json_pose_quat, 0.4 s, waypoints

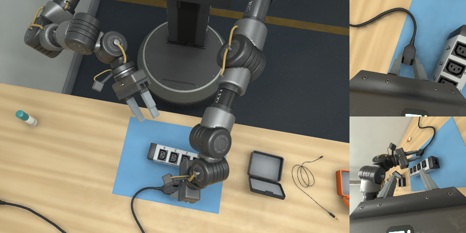R 617 -16 172, 69 59 -41, 6 -62 -78, 62. L 792 95 24, 24 -39 -89, -97 -13 -21, 30. Camera 850 109 955, -30 -6 -95, -18 98 0
{"right": {"position": [0.617, -0.016, 0.172], "rotation": [0.412, -0.830, 0.136, -0.351], "gripper": 0.062}, "left": {"position": [0.792, 0.095, 0.024], "rotation": [0.063, 0.717, -0.655, 0.228], "gripper": 0.030}}

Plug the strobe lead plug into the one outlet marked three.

{"right": {"position": [0.621, 0.007, 0.174], "rotation": [0.409, -0.828, 0.190, -0.335]}, "left": {"position": [0.784, 0.097, 0.070], "rotation": [0.091, 0.713, -0.655, 0.233], "gripper": 0.020}}
